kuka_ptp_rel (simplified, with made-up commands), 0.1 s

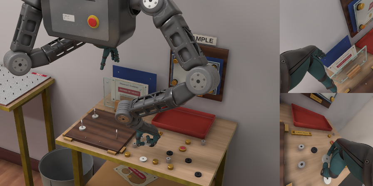R joints -21 48 -82 109 -40 -91 146, 15 -242 43, 0 0 -100, 68 -74 0, 13, tips 17 26 106, 17 66 108, 6 44 68, -10 40 60. L joints -32 13 -34 141 -23 -74 22, 278 82 259, 0 1 -100, -98 18 1, 96, tips 15 12 123, 21 -106 124, 4 -106 125, -13 -107 122. Torso joints 587. Base. Camera -1231 -764 1025, 80 36 -47, 42 -91 1

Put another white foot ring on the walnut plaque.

R: PTP_REL {A1 0.40, A2 0.49, A3 -1.31, A4 1.89, A5 -1.85, A6 -0.21, A7 -3.53}
R: GRIP(0.0)
